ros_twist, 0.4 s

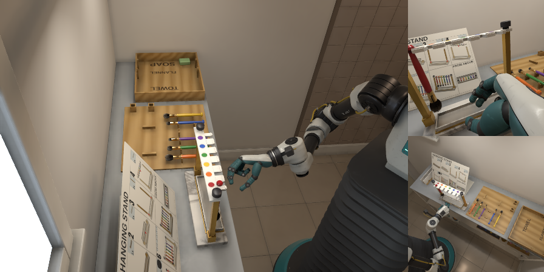R 403 -367 117, 77 14 -62, 34 -91 22, 25, tips 15 27 124, 24 66 125, 6 66 125, -10 40 66, -21 39 60. Base. Camera 1021 83 1016, -52 -52 -68, -74 67 6

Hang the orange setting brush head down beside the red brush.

twist: {linear: {x: -0.011, y: -0.008, z: -0.012}, angular: {x: -0.08, y: 0.09, z: 0.01}}
gripper: {position: 0.025}
thumb: {thumb_x: 0.000, thumb_y: 0.000, thumb_z: 0.000}
index: {index_x: 0.000, index_y: 0.000, index_z: 0.000}
middle: {middle_x: 0.000, middle_y: 0.000, middle_z: 0.000}
ring: {ring_x: 0.000, ring_y: 0.000, ring_z: 0.000}
little: {little_x: 0.000, little_y: 0.000, little_z: 0.000}
cmd_vel: {linear: {x: 0.000, y: 0.000}, angular: {z: 0.000}}
